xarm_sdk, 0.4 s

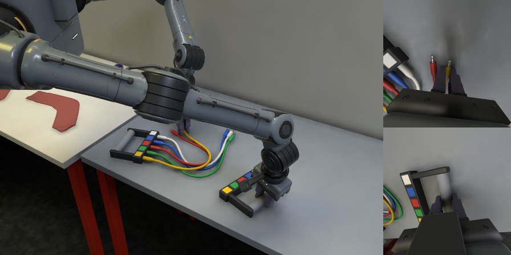R 598 -77 823, -9 29 -95, 68 -68 -27, 27. L 332 267 813, -3 6 -100, 84 54 0, 13. Base. Camera 496 -876 1589, -10 83 -55, 100 9 -4
right.set_servo_cartesian([597.8, -76.8, 822.5, -164.3, -7.8, 42.7])
right.set_gripper_position(242)
left.set_servo_cartesian([331.6, 266.7, 813.1, 179.9, -3.8, 122.7])
left.set_gripper_position(114)
base.move(0.0, 0.0, 0.0)

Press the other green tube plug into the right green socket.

right.set_servo_cartesian([597.5, -76.8, 822.6, -164.1, -7.8, 42.7])
right.set_gripper_position(0)
left.set_servo_cartesian([331.9, 266.9, 841.1, 179.8, -3.8, 122.7])
left.set_gripper_position(0)
